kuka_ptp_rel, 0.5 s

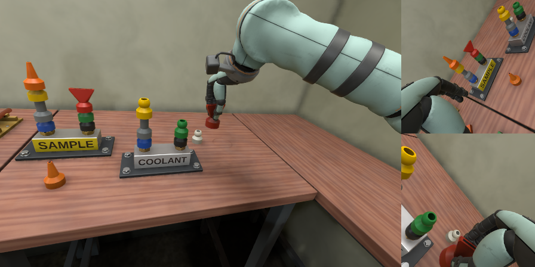R joints 139 69 -85 84 114 -92 72, 687 -195 155, 5 -3 -100, 100 4 5, 12, tips 13 24 105, 17 48 105, 3 49 106. L joints 111 79 -33 88 135 -123 57, 598 282 203, 0 0 -100, -91 42 0, 81, tips 13 10 103, 18 -89 104, 3 -90 105. Torso joints 54. Base. Camera 316 -29 304, 83 -32 -46, -29 -95 13

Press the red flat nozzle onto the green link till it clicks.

R: PTP_REL {A1 5.40, A2 -17.04, A3 -6.31, A4 -15.43, A5 2.13, A6 -10.08, A7 20.25}
R: GRIP(0.0)
L: PTP_REL {A1 0.12, A2 -0.04, A3 -0.07, A4 0.04, A5 0.02, A6 -0.06, A7 0.12}
